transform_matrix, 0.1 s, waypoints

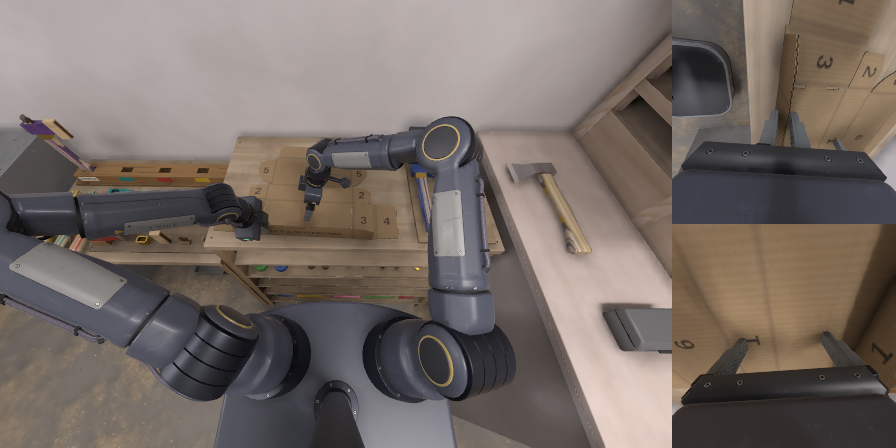R 513 101 17, 0 26 -96, -100 1 0, 108. L 400 222 49, 29 -13 -95, 96 3 28, 16. Base. Head 1 60. Camera 39 2 694, 50 1 -86, 2 -100 0
right matrix: -0.006 -1.000 0.003 0.513 -0.965 0.007 0.264 0.101 -0.264 -0.001 -0.965 0.017; gripper: 0.108
left matrix: 0.007 0.958 0.286 0.400 0.991 0.032 -0.131 0.222 -0.135 0.284 -0.949 0.049; gripper: 0.016
base: 0.000 0.000 0.000
head: 0.016 1.043

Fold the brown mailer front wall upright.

right matrix: 0.008 -1.000 -0.004 0.510 -0.967 -0.008 0.255 0.100 -0.255 0.002 -0.967 0.009; gripper: 0.110
left matrix: 0.008 0.917 0.399 0.383 0.990 0.048 -0.130 0.221 -0.139 0.396 -0.908 0.041
head: 0.013 1.036
